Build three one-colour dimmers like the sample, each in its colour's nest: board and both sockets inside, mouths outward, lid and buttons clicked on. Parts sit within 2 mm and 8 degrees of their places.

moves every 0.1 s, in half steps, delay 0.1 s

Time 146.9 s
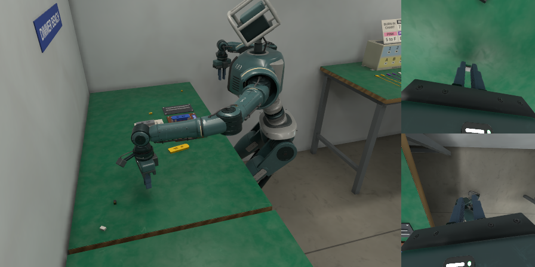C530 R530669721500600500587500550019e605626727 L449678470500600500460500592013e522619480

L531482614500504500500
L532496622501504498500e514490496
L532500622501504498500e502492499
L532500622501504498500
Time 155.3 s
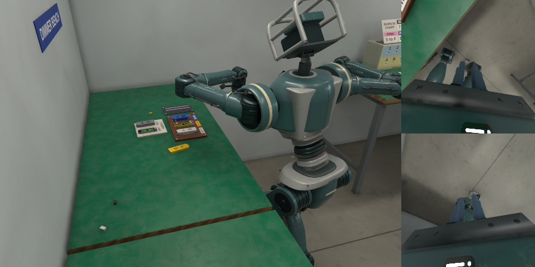C530 R673669621500600500589500455019e719626562 L542672593500600500567500574016e482613549

L433500459500464500500
L408500445500452500500
L396500436500446500500
L393500431500442500500
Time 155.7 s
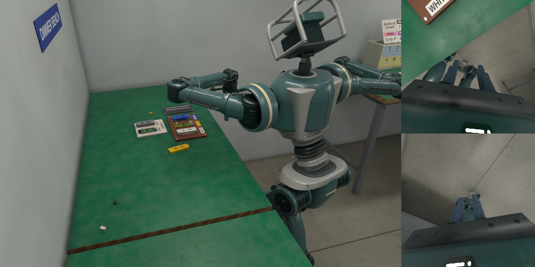C530 R673669621500600500589500455019e719626562 L528672585500600500546500589045e473614534

L395500427500442500500
L398500423498442499500e488500367
L398500422498442499500
L401500420499442502500
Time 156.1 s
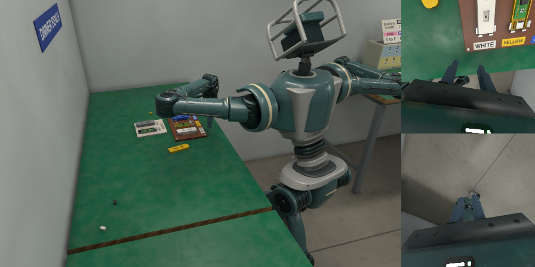C530 R673669621500600500589500455019e719626562 L505672569501600500503500600045e466615504

L402500414499442502500
L409500414498444499500
L408500410498442499500
L412500409500442500500
